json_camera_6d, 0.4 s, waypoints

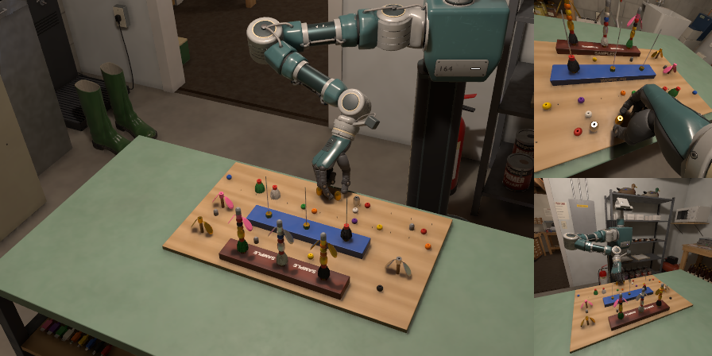R 175 35 1582, 22 92 32, -89 33 -32, 14, tips 15 27 124, 15 67 125, 7 44 74, -10 40 66, -21 39 60. Base. Camera 1054, -6 -78 -62
{"arm": {"position": [0.175, 0.035, 1.582], "rotation": [0.399, 0.211, -0.892, -0.889, 0.327, -0.320], "gripper": 0.014, "thumb": [0.015, 0.027, 0.124], "index": [0.015, 0.067, 0.125], "middle": [0.007, 0.044, 0.074], "ring": [-0.010, 0.040, 0.066], "little": [-0.021, 0.039, 0.060]}, "base": [0.000, 0.000, 0.000]}

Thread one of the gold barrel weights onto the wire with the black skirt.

{"arm": {"position": [0.176, 0.039, 1.585], "rotation": [0.399, 0.211, -0.892, -0.889, 0.327, -0.321], "gripper": 0.004, "thumb": [0.015, 0.033, 0.125], "index": [0.016, 0.059, 0.125], "middle": [0.007, 0.043, 0.074], "ring": [-0.010, 0.040, 0.066], "little": [-0.021, 0.039, 0.060]}, "base": [0.000, 0.000, 0.000]}
